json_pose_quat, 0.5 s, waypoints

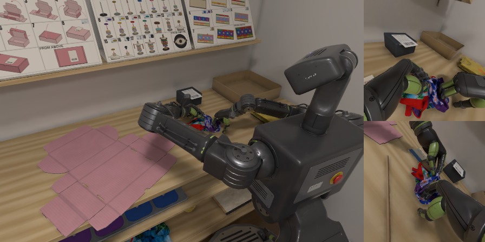R 487 -31 766, 2 2 -100, 89 46 3, 30, tips 15 24 125, 24 69 125, 7 69 125, -9 40 66, -21 39 60. L 575 27 803, -31 -76 -57, -93 38 0, 0, tips 16 -42 123, 24 -52 126, 6 -49 123, -9 -37 59, -21 -38 54. Base. Camera -291 546 1466, 75 -34 -57, -40 -91 2
{"right": {"position": [0.487, -0.031, 0.766], "rotation": [0.003, 0.519, 0.855, 0.014], "gripper": 0.030, "thumb": [0.015, 0.024, 0.125], "index": [0.024, 0.069, 0.125], "middle": [0.007, 0.069, 0.125], "ring": [-0.009, 0.040, 0.066], "little": [-0.021, 0.039, 0.060]}, "left": {"position": [0.575, 0.027, 0.803], "rotation": [0.384, 0.493, -0.736, 0.260], "gripper": 0.000, "thumb": [0.016, -0.042, 0.123], "index": [0.024, -0.052, 0.126], "middle": [0.006, -0.049, 0.123], "ring": [-0.009, -0.037, 0.059], "little": [-0.021, -0.038, 0.054]}, "base": [0.000, 0.000, 0.000]}

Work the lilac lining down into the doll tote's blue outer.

{"right": {"position": [0.487, -0.031, 0.765], "rotation": [0.003, 0.519, 0.855, 0.013], "gripper": 0.010, "thumb": [0.015, 0.035, 0.125], "index": [0.024, 0.059, 0.126], "middle": [0.006, 0.059, 0.125], "ring": [-0.009, 0.040, 0.065]}, "left": {"thumb": [0.021, -0.081, 0.099], "index": [0.017, -0.029, 0.114], "middle": [0.004, -0.032, 0.113], "ring": [-0.010, -0.038, 0.058], "little": [-0.020, -0.038, 0.054]}}
